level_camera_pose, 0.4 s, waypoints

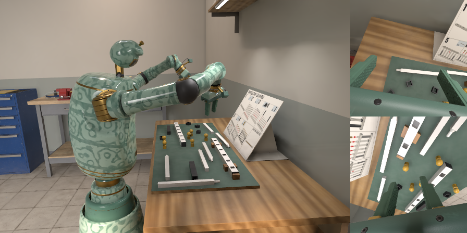R 167 261 1174, -5 94 33, -74 19 -65, 40. L 126 170 1560, 68 73 3, 4 0 -100, 110. Base. Camera 455, -1 23 97, 100 3 0
R542565544495594533426519435040 L532543640568573503504500400110 B500500500

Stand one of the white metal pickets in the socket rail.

R554585563493585553402505480040
